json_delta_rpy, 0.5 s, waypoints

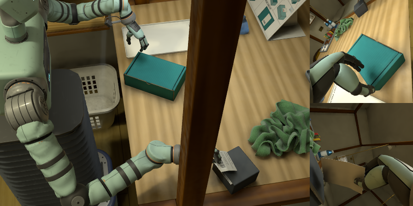R 600 -370 963, 76 -47 -45, 60 23 77, 0, tips 13 35 103, 17 44 104, 3 42 104. L 412 228 941, -11 9 -99, -76 64 14, 48, tips 13 -9 104, 17 -69 105, 4 -69 105. Base. Camera 309 -953 2082, 9 60 -79, 99 -17 -1

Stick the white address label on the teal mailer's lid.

{"right": {"position": {"x": -56.4, "y": 171.5, "z": 2.6}, "rotation": {"roll": -1.2, "pitch": -6.1, "yaw": 16.7}, "thumb": {"thumb_x": -0.1, "thumb_y": 10.0, "thumb_z": -4.0}, "index": {"index_x": 0.0, "index_y": -5.5, "index_z": -2.5}, "middle": {"middle_x": 0.7, "middle_y": -4.6, "middle_z": -2.7}}, "left": {"position": {"x": -0.2, "y": 0.2, "z": -0.1}, "thumb": {"thumb_x": 0.1, "thumb_y": 0.4, "thumb_z": -0.4}, "index": {"index_x": 0.0, "index_y": -0.1, "index_z": 0.0}, "middle": {"middle_x": 0.0, "middle_y": -0.1, "middle_z": 0.0}}, "base": {"forward": -0.1, "left": 0.0, "turn_left": 0.0}}
